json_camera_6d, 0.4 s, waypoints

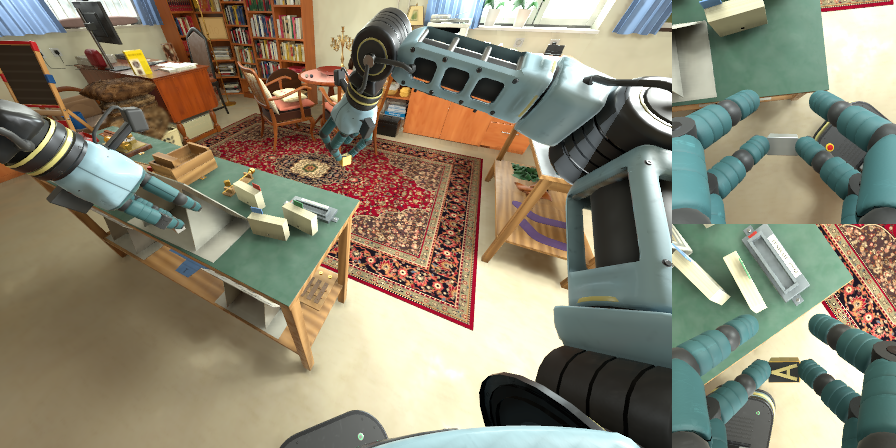R 14 -176 517, -23 33 91, 88 -34 34, 32, tips 19 -24 131, 19 24 131, -19 18 131, -19 -17 131. L -259 -24 363, 26 35 90, 84 38 -39, 32, tips 19 24 131, 19 -24 131, -19 -19 131, -19 16 130. Base. Head -18 45. Camera 569, 0 -71 -70
{"right": {"position": [0.014, -0.176, 0.517], "rotation": [-0.425, -0.879, 0.217, 0.877, -0.340, 0.341], "gripper": 0.032, "thumb": [0.019, -0.024, 0.131], "index": [0.019, 0.024, 0.131], "middle": [-0.019, 0.018, 0.131], "ring": [-0.019, -0.017, 0.131]}, "left": {"position": [-0.259, -0.024, 0.363], "rotation": [0.481, -0.854, 0.198, 0.839, 0.382, -0.387], "gripper": 0.032, "thumb": [0.019, 0.024, 0.131], "index": [0.019, -0.024, 0.131], "middle": [-0.019, -0.019, 0.131], "ring": [-0.019, 0.016, 0.130]}, "base": [0.000, 0.000, 0.000], "head": [-0.309, 0.777]}

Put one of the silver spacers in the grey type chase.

{"right": {"position": [0.014, -0.176, 0.516], "rotation": [-0.425, -0.879, 0.217, 0.877, -0.340, 0.341], "gripper": 0.032, "thumb": [0.019, -0.025, 0.131], "index": [0.019, 0.024, 0.130], "middle": [-0.019, 0.003, 0.126], "ring": [-0.019, -0.003, 0.126]}, "left": {"position": [-0.259, -0.023, 0.363], "rotation": [0.480, -0.854, 0.198, 0.839, 0.382, -0.387], "gripper": 0.032, "thumb": [0.019, 0.024, 0.131], "index": [0.019, -0.024, 0.131], "middle": [-0.019, -0.004, 0.126], "ring": [-0.019, 0.003, 0.125]}, "base": [0.002, -0.008, 0.010], "head": [-0.310, 0.777]}
